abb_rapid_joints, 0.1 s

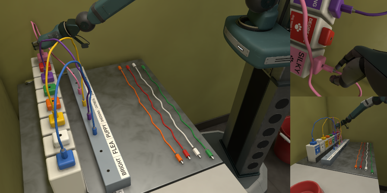R joints 7 71 52 -11 -72, 906 -137 220, 59 -65 -47, 74 67 0, 11, tips 15 28 124, 16 66 126, 7 43 74. Torso joints 742. Base. Camera 636 862 726, -13 -76 -64, -99 16 1
MoveAbsJ [7.4,71.5,52.2,-11.4,-72.2], vmax, fine, tool0;
g_MoveTo 10.8;
Set_thumb [15.2,28.5,124.2];
Set_index [15.7,65.5,125.8];
Set_middle [6.7,42.9,73.7];
Set_torso [742.2];
Set_base [0.0,0.0,0.0];

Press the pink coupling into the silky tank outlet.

MoveAbsJ [7.4,71.4,52.4,-11.8,-72.2], vmax, fine, tool0;
g_MoveTo 4.4;
Set_thumb [15.2,32.5,124.2];
Set_index [15.7,59.5,125.8];
Set_middle [6.6,43.1,73.6];
